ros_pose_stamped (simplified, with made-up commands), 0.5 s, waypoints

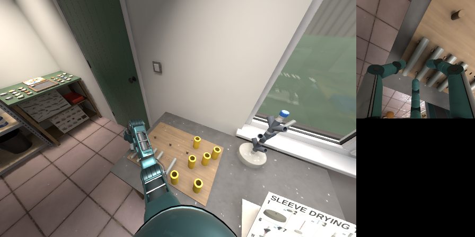R 523 347 86, 1 0 -100, -35 -94 0, 52, tips 0 -33 153, 31 18 152, -30 17 152. Base. Head 8 43. Camera 112 12 756, 72 10 -68, 14 -99 0
pose: {position: {x: 0.5227, y: 0.3471, z: 0.0861}, orientation: {x: 0.984, y: -0.180, z: 0.004, w: 0.001}}
gripper: {position: 0.0523}
thumb: {thumb_x: 0.0000, thumb_y: -0.0335, thumb_z: 0.1527}
index: {index_x: 0.0306, index_y: 0.0177, index_z: 0.1520}
middle: {middle_x: -0.0299, middle_y: 0.0173, middle_z: 0.1523}
base: {forward: 0.0000, left: 0.0000, turn_left: 0.000}
head: {pan: 0.140, tilt: 0.752}

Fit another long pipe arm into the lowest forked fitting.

pose: {position: {x: 0.5229, y: 0.3474, z: 0.0692}, orientation: {x: 0.984, y: -0.180, z: 0.004, w: 0.000}}
gripper: {position: 0.0525}
thumb: {thumb_x: 0.0000, thumb_y: -0.0334, thumb_z: 0.1520}
index: {index_x: 0.0311, index_y: 0.0182, index_z: 0.1523}
middle: {middle_x: -0.0297, middle_y: 0.0177, middle_z: 0.1522}
base: {forward: -0.0001, left: 0.0000, turn_left: 0.000}
head: {pan: 0.142, tilt: 0.753}
